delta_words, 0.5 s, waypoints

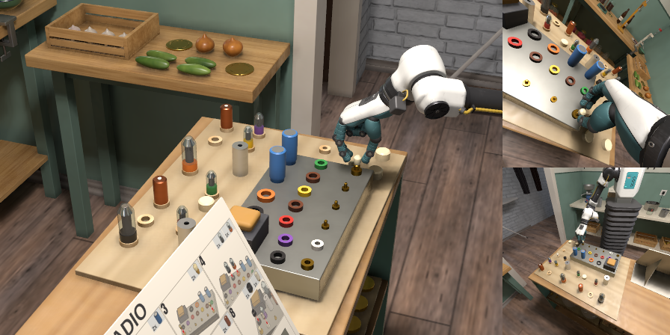R 206 779 1277, 1 100 1, -92 1 38, 19, tips 15 30 125, 24 64 125, 6 64 125, -10 40 64, -22 39 57. Base. Camera 882, 0 53 85, 100 0 0

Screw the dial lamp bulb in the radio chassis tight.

R right 1 up 1 near 1 tipnear 1 ccw 54 close 1t501499500i500500500m500500500r500500502l500500502 B500500500
